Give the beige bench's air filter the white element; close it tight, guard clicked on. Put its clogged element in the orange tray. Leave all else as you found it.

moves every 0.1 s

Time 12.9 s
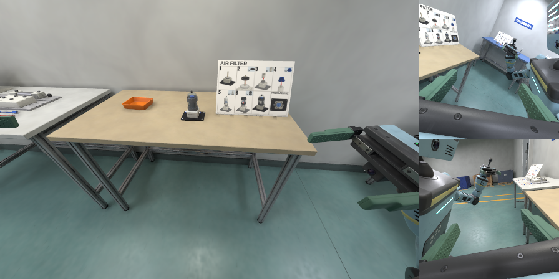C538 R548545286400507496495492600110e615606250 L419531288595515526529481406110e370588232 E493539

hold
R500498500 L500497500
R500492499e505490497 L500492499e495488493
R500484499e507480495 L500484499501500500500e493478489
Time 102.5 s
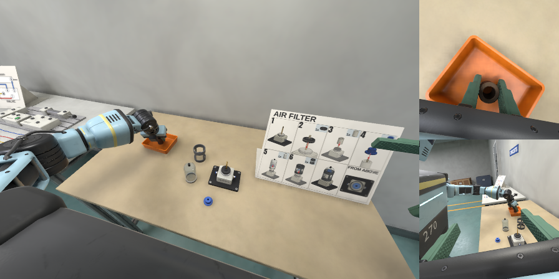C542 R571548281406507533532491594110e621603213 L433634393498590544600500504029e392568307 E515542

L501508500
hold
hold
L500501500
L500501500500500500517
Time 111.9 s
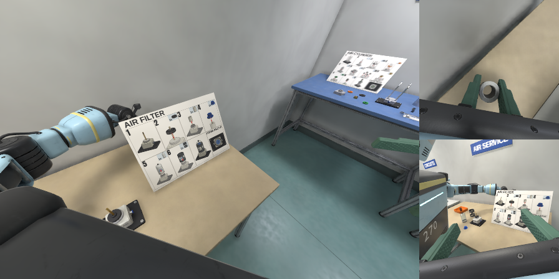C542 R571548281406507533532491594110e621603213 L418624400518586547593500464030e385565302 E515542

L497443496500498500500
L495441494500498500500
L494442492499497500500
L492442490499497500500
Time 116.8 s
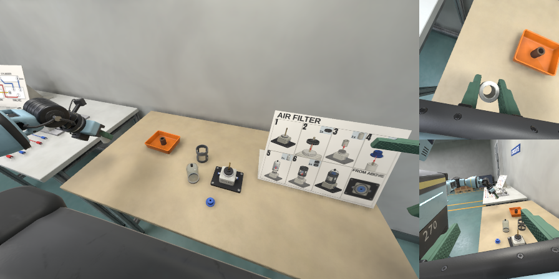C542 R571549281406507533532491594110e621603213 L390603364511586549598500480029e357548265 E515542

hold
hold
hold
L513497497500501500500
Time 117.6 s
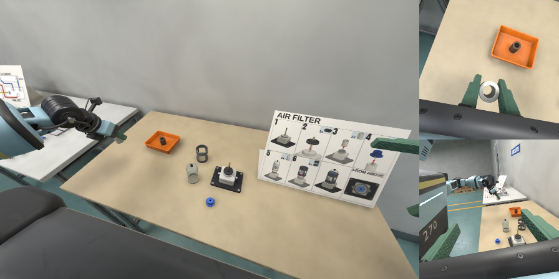C542 R571549281406507533532491594110e621603213 L411600360514586549596500472029e359549269 E515542

L561498488500507500500
L561498488500507500500
L561499488499507499500
L562500488499507499500e519507533
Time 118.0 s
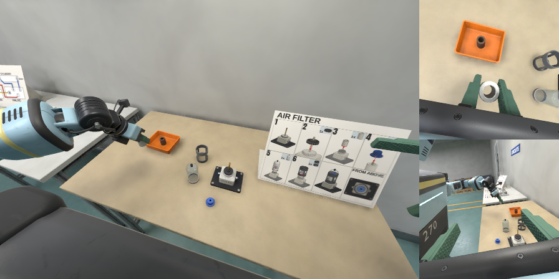C542 R571549281406507533532491594110e621603213 L437599354520587546592499462029e364553280 E515542

L561499488500507500500
L561499489500507500500
L561501488500506500500
L561501488500506500500
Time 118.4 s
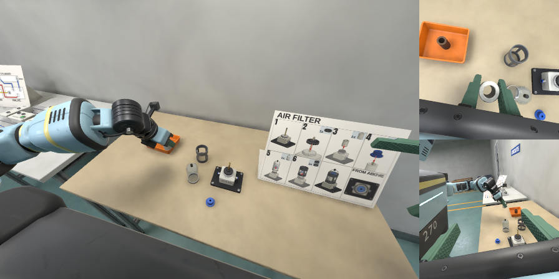C542 R571548281406507533532491594110e621603213 L464599349524587544588500453029e376557296 E515542

L561500487500507499500
L561501488500507499500e544507533
L561502488500507500500e548505531
L561502488500507500500e551506527
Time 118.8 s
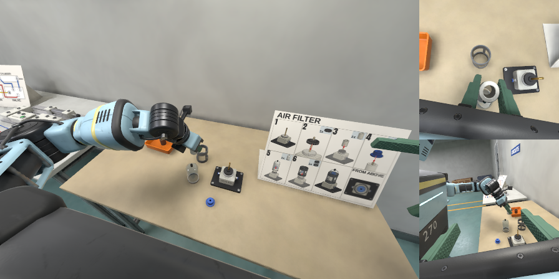C542 R571548281406507533532491594110e621603213 L490600343528587541583500444029e396561311 E515542

L561503487500507500500e552506523
L560504487501507500500e553506519
L557505488501506500500e551505515
L546506490500505499500
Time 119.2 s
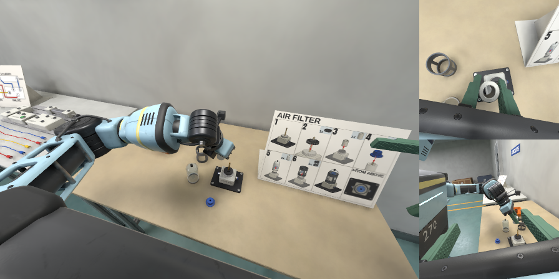C542 R571549281406507533532491594110e621603213 L515602338532586539577500436029e419563319 E515542

L533508493500504499500
L516505496
L504502499500501500500
hold
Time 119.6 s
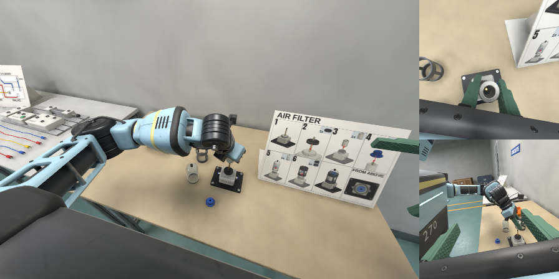C542 R571548281406507533532491594110e621603213 L522604336533586538575500434029e427565320 E515542

hold
L500510500
L500521500
L500527500
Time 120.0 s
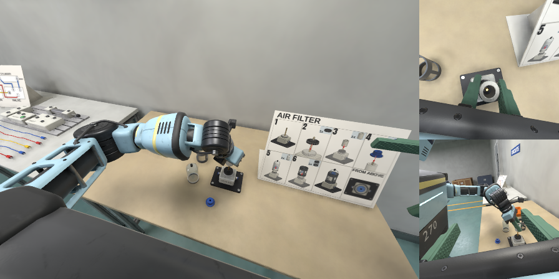C542 R571549281406507533532491594110e621603213 L522610336533586538575500434029e427567320 E515542

L499526500
L499521500
L500514500
L500508500
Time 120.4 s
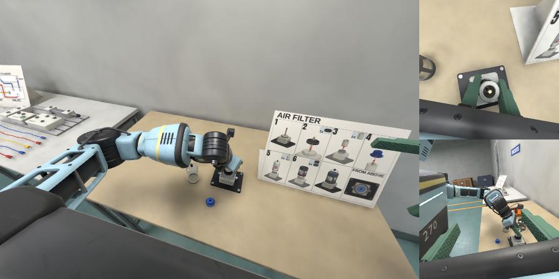C542 R571548281406507533532491594110e621603213 L522618336533586538575500434029e426572318 E515542

hold
L500500500
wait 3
L501501500
L501503500
L500505500
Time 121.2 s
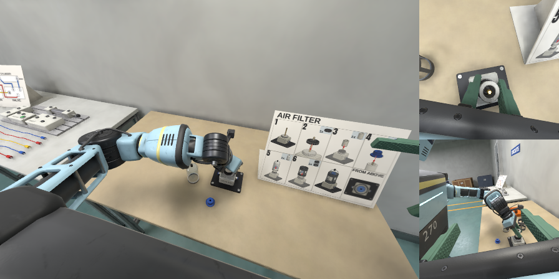C542 R571549281406507533532491594110e621603213 L522619336534586538575500434029e427573318 E515542

L499505500
L499507500
hold
L500500500
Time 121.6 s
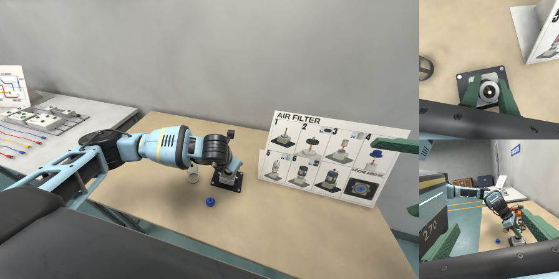C542 R571549281406507533532491594110e621603214 L522619337534586538575500434029e427573318 E515542

hold
hold
hold
hold
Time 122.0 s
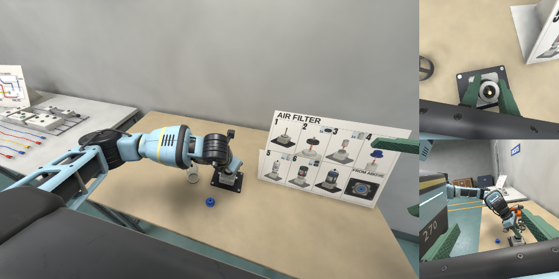C542 R571548281406507533532491594110e621603213 L522619336534586538575500434029e427573318 E515542

hold
L500501500
L499503500
L499504500
